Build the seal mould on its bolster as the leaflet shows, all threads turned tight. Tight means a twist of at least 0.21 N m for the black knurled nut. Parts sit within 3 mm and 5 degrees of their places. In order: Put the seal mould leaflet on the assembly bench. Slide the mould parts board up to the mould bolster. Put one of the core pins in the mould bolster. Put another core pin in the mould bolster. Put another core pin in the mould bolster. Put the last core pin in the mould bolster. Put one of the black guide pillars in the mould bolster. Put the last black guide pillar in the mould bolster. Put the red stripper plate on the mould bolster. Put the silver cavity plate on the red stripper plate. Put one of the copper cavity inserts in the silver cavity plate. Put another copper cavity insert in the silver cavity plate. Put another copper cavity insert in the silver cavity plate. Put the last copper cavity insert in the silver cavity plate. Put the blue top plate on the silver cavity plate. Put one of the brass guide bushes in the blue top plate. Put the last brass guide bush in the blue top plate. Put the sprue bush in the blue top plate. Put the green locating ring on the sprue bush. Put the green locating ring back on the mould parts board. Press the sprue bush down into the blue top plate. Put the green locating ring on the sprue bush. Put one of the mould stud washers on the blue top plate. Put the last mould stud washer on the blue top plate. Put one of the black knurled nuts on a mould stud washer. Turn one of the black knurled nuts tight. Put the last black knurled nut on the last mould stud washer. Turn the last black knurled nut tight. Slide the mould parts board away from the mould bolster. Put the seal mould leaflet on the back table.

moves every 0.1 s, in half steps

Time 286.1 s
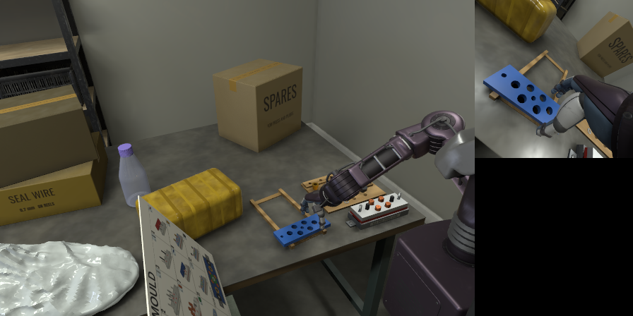C532 R542675436501600501456500590067t512499605i520579606m505579605r492534556l482532550e614605427

R457514490499496502500e460516499
R475514494e477510499
R488510498e487508500
R494506498500500500500
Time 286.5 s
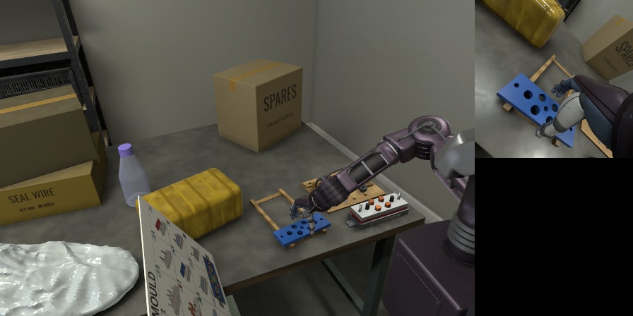C532 R536678434500600500454500589069t512498605i520580606m505580605r492534556l482532550e608607427

hold
hold
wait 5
R498510499
R500520500
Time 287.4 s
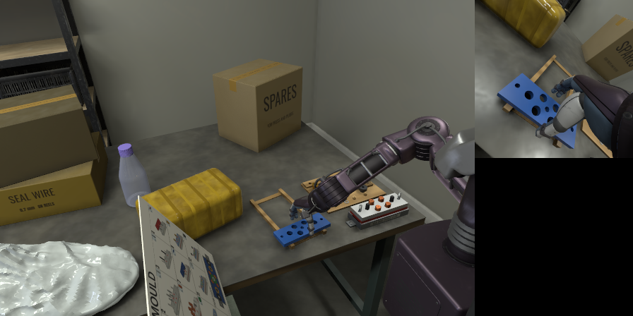C532 R535679434500600500454500589069t512498605i520580606m505580605r492534556l482532550e608608427

R500520500
R500514500
R498508499
R499504497
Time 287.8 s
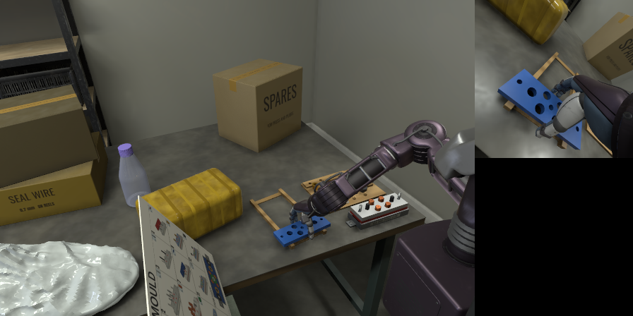C532 R535682435500600500454500589069t512498605i520580606m505580605r492534556l482532550e607611428

hold
R501500498
Rt501503500i500497500m500495500
hold
Rt500503500i500497500
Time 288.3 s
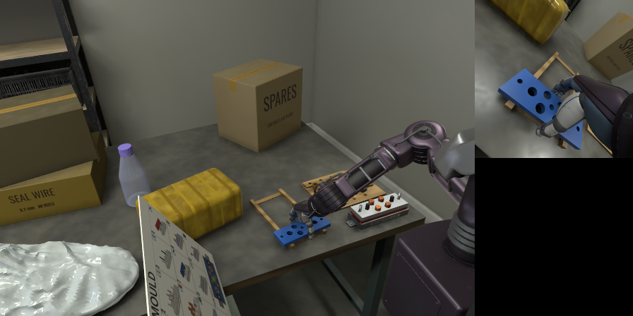C532 R536682435500600500454500589064t513501605i520578606m505577605r492534556l482532550e607611428

Rt500503500i500497500m500495500
Rt500503500i500497500m500495500
Rt500503500i500497500m500495500
Rt500503500i500497500m500500499
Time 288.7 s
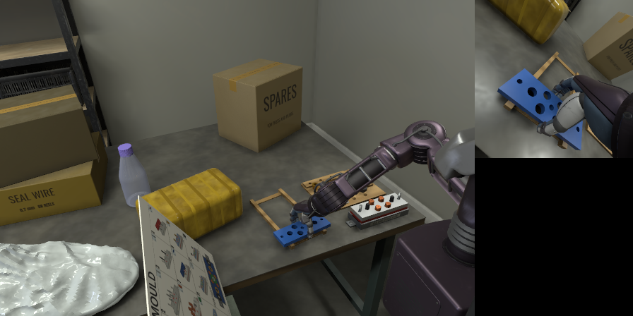C532 R536682435500600500454500589057t513504605i520573606m505572605r492534556l482532550e607611428

Rt500498500i500497500m500501500
Ri500496500
Rt500500499i500501500m500499500
Rt501516500i499494500m500492499r500500498l500501499
Rt502531496i499487499m500485497l500500498
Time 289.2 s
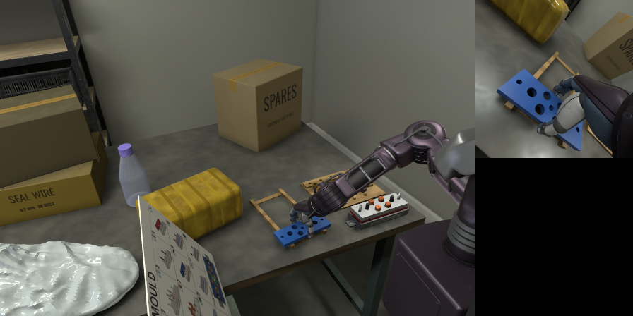C532 R536682435500600500454500589055t513504605i520572606m505572605r492534556l482533550e607611428

Rt503540491i498481497m500481495r500500497
Rl500500498
Rt502539490i498479497m499479495r500500498l501500498
Rr500500498
Rr500500498l501501498
Rr500500498l500500498
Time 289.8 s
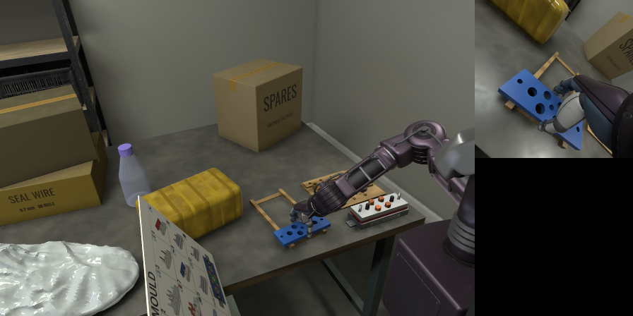C532 R535682435500600500454500589052t513507605i520571605m505571605r492534551l483533546e607611428

R500490500
R501472498r500500498l500500498
R512448502
R534424507e546448490
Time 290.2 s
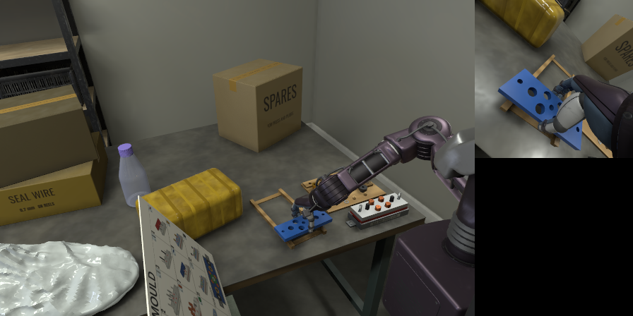C532 R537675435500600500454500589052t513507605i519571606m505571605r492534549l483533544e609608428

R561424514500502500500r499501499l500501499e571442488
R584442520500506500500
R598466522500508500500
R604484524501506498500
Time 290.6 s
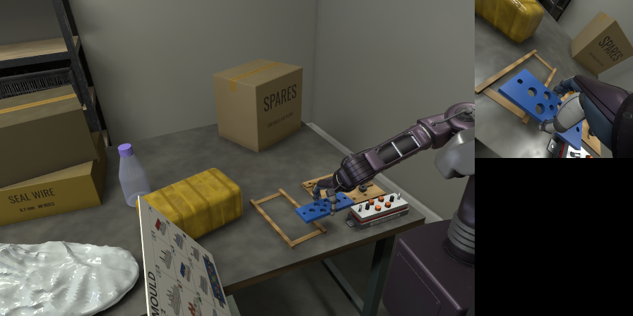C532 R555665440499600500458500591052t513507605i519571606m505571605r491534548l482534543e627599426

R606494525501506498500r500501499l500501500e605500482
R607500525500508500500e603504475
R606500525500508500500
R606500525501506498500
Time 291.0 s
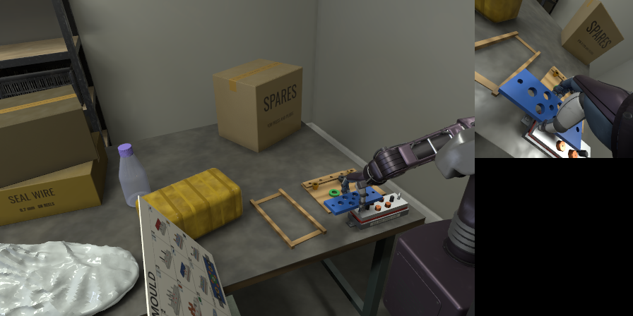C532 R577665445500600500462500593052t513507605i519571606m505571605r491535548l482535543e649600421

R602498523501506498500
R594498523501506498500
R572502518498506499500e563514462
R549510512e538512475
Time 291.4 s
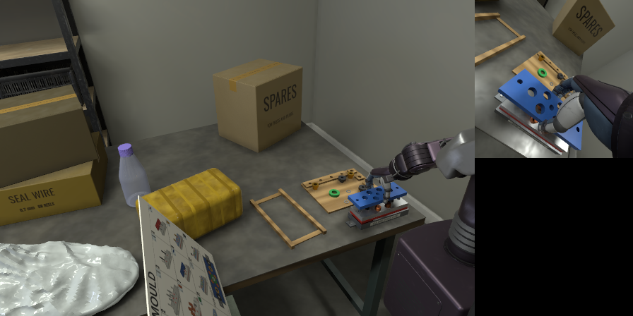C532 R595666450499600499466500594052t513507605i519571606m505571605r491535548l482535543e667605413

R525508506501502498500
R510504501
hold
hold
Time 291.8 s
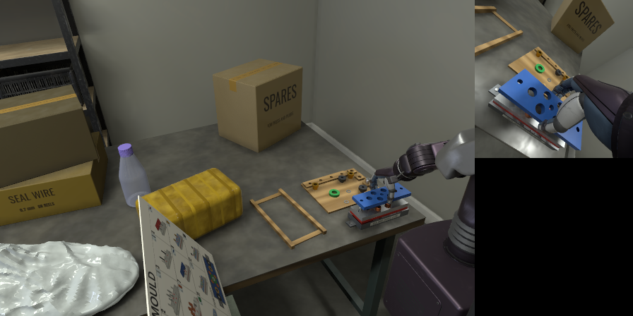C532 R598667450500600500466500594052t513507605i519571606m505571605r491535548l482535543e669606411

hold
hold
hold
hold
hold
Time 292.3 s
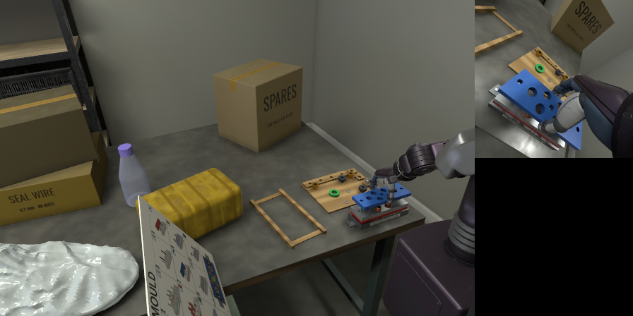C532 R598667450500600500466500594052t513507605i519571606m505571605r491535548l482535543e669606411

hold
R496502499
R496506499500498500500
R496508499
R499506497
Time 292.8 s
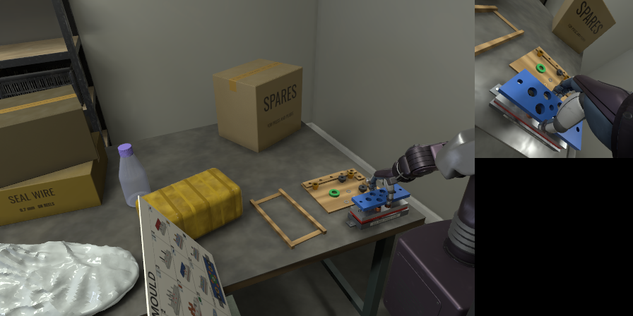C532 R597669451500600500466500594052t513507605i519571606m505571605r491535548l482535543e669607411

hold
hold
hold
R499504497t501539489i499480497r500501499
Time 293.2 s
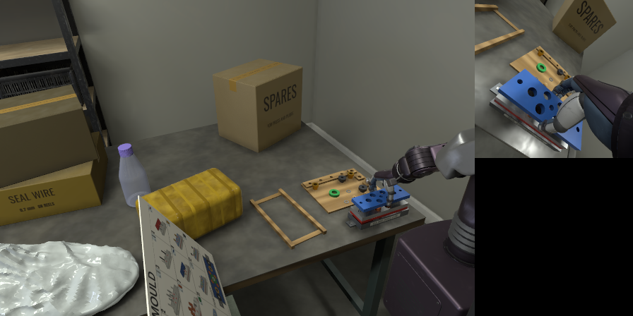C532 R597669450500600500466500594052t512506605i519571606m505571605r491535547l482535543e669607412

R499510497
R498512499
R498510499
hold
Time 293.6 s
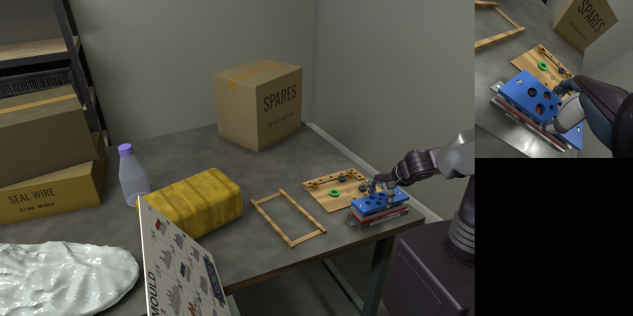C532 R597672450500600500466500594052t512506605i520571606m505571605r492536547l482535543e669609412

hold
hold
hold
R498500499
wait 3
R497500497t503539490i499480497
hold
R499500497
hold
R501500498
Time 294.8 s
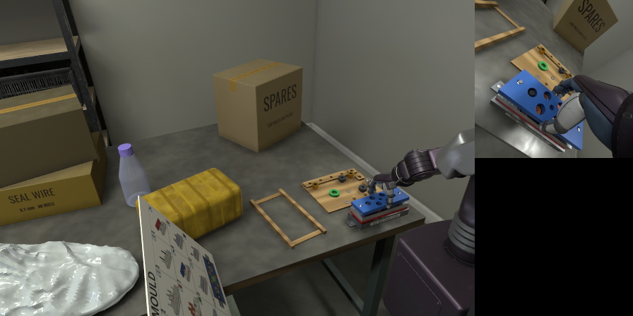C532 R597672450500600500466500594052t512506605i520571606m505571605r492536547l482535543e669609412

hold
hold
R498498499
hold
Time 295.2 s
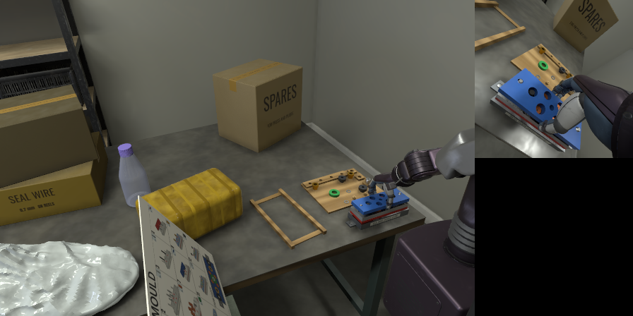C532 R597672450500600500466500594052t512506605i520571606m505571605r492536547l482535543e669609412

hold
R496502499
R498506499
R499508497
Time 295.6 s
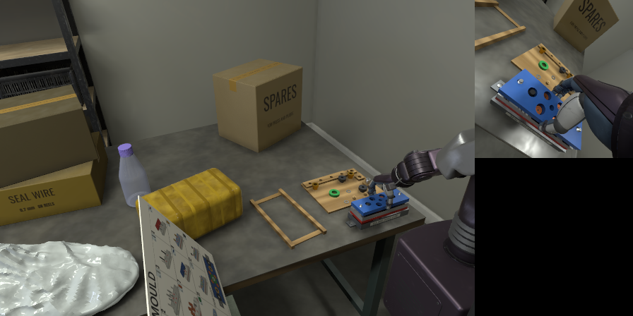C532 R597673450500600500466500594052t512506605i520571606m505571605r492536547l482535543e669609413

R499508497
hold
hold
Rt504539490
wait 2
R498500499t501521497i499490499m500489498
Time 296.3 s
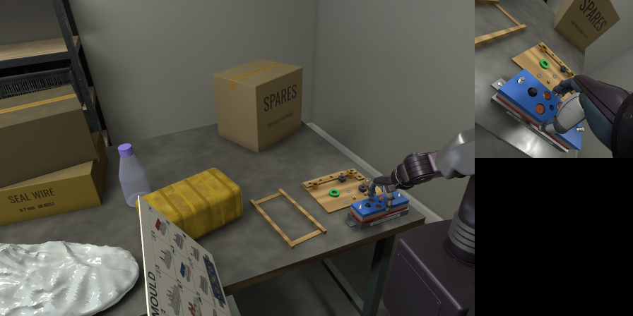C532 R597674450500600500466500594052t512506605i520571606m505571605r492536547l482535543e669610413

Rt499500500i500499500m500499500
Rt500498500i500502500m500502500
R499498497t500497500i500504500m500504500
Rt500490499i500511500m500510500r500500501l500500501
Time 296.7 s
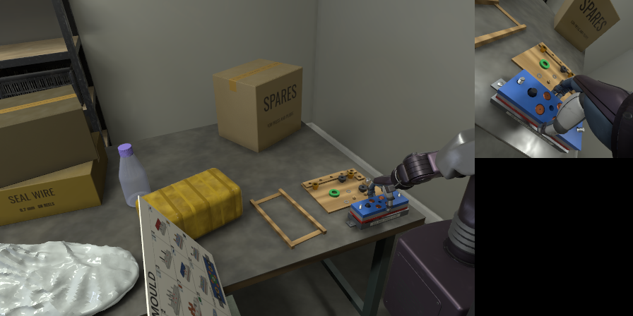C532 R597675450500600500466500594058t512503604i520573606m505573605r492536547l482535543e669610413

Rt501492500m500510500r500497503l501498502
Rt501496500i500503500m500504500r500499504l500498504
Rt500502501r500499503l500499503
Rt500503500r500500505l500500502
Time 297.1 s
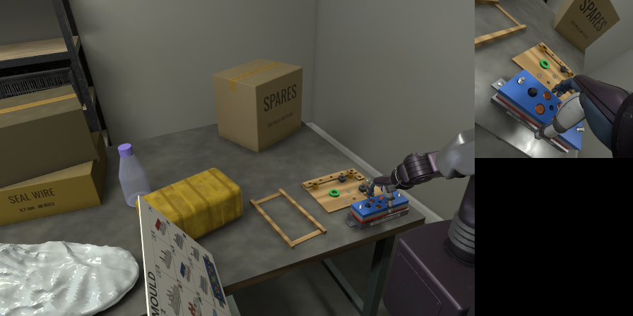C532 R597674450500600500466500594071t513496604i520580606m505581605r492535551l482533546e669610413

Rl500500503
Rt500501500r500500504l500500502
hold
Rl501500501
R498496499
